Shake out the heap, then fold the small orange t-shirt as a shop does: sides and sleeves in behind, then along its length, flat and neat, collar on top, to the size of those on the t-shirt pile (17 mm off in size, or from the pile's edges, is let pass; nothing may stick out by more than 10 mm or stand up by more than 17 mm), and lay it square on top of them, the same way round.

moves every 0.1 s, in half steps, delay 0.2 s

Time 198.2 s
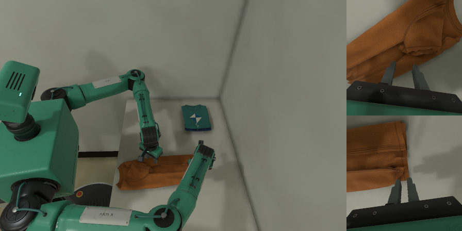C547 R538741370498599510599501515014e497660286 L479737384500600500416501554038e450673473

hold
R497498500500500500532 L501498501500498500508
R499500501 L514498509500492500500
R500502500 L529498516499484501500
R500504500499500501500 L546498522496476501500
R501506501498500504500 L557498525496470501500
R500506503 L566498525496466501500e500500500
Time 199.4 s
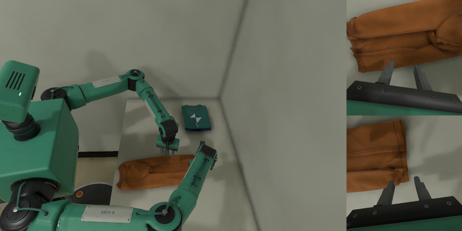C547 R539744371493599508599505516046e497663289 L503737394498600494401499516046e450674472

R501506501500500506500 L579510516498476504500
R501506501498500504500 L580522514498482504500e528510451
R501506501 L576532510500486503500
R500504500500500503500 L569532509500488503500
R500502500 L555530505500490503500
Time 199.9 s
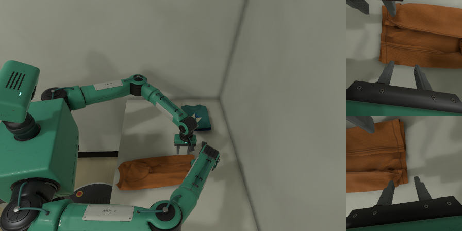C547 R540746371489599508598509516046e497665292 L525741399495599491400494492046e456677461

R500502500499500501500 L540522504500494500500
L520510500
R497498500 L506502500
hold
L497498500500498500500
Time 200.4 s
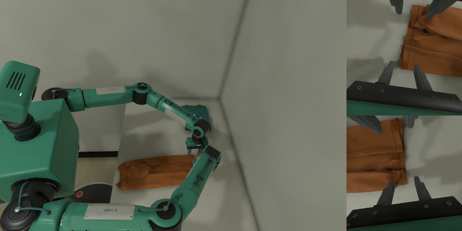C547 R540747371488599507598511516046e497666293 L536747400493599490401492486046e460680453

hold
hold
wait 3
R499496499
hold
hold
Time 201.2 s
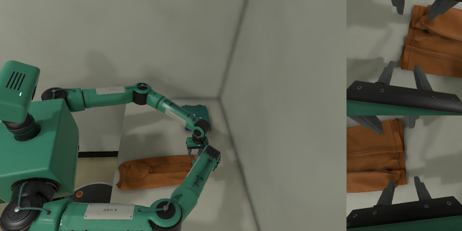C547 R540747371488599507598511516046e497666293 L536747400493599490401492486046e460680453

hold
R497508500 L497506500
R497516500 L496516501
R497520500500500503500 L497520500
R497518500 L499520501
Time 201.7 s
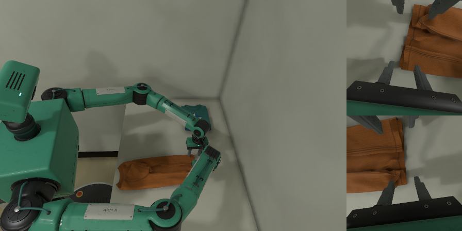C547 R540749371488599507598511516046e497667293 L536749400493599490401492486046e459681453

R496518498 L497520500
R496518498 L497518500
L497510500
R497502500
hold
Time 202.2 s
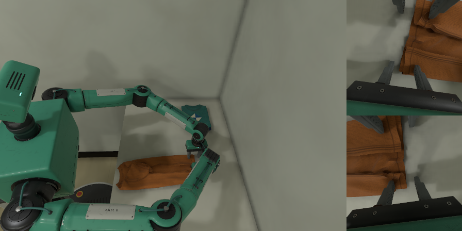C547 R540754371486599507598512516046e497671294 L536754400493599490401492486046e459684452

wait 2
R497500500 L497500500
R497502500 L496502498
R497504500 L496504498
R497504500 L499504499
R497504500 L499504499
R497506500 L497504500
